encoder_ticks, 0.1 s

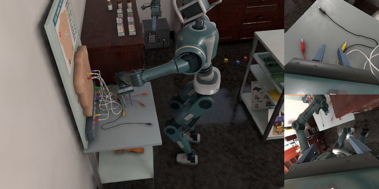R joints -25 131 52 120 -23 59 -143, 324 -88 1177, -5 60 -80, 17 -79 -59, 110. L joints 78 28 -113 75 83 -103 -2, 422 285 785, -39 55 -73, 80 59 2, 40. Torso joints 383. Base. Camera -22 1460 2028, 21 -71 -68, -97 -24 -4
1760,3541,2643,3412,1784,2723,426,110,2931,2364,766,2901,2993,880,2022,40,383,0,0,2048

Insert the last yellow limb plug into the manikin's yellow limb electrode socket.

1760,3541,2643,3412,1784,2723,426,110,2945,2363,743,2864,2935,904,1899,40,383,0,0,2048
